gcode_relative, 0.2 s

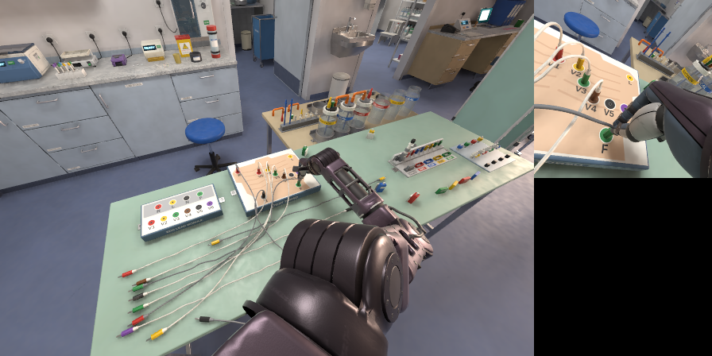R 268 -559 930, 12 8 -99, 59 -80 1, 0, tips 11 35 105, 15 41 105, 5 37 56, -8 34 51, -18 33 46. Base. Head -56 48. Camera 90 -65 1482, 37 -56 -74, -83 -55 0

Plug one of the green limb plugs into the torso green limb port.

M100 (thumb) 0.3 3.9 -2.2
M100 (index) 0.7 -2.3 -2.0
M100 (middle) 0.0 1.0 -1.0
M100 (ring) 0.0 0.5 -0.9
M100 (little) -0.3 0.9 -0.6
